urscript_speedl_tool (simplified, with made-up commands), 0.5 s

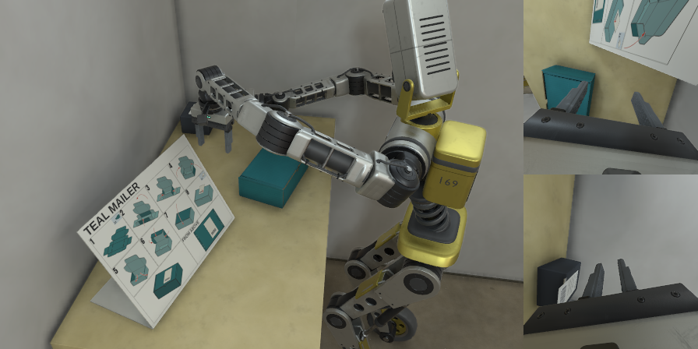R -143 787 1397, -100 5 -2, -4 -89 -45, 26. L -136 748 1098, 0 100 0, -91 0 42, 79. Base. Camera 960, 0 62 79, 100 0 0

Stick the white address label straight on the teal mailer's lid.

right: speedl(in_tool([-0.070, -0.137, -0.031, 0.37, -0.61, 0.61]), a=5)
right: rq_move(195)
left: speedl(in_tool([0.000, 0.000, 0.000, 0.00, 0.00, 0.00]), a=5)
left: rq_move(72)
set_base([0.000, 0.000, 0.000])
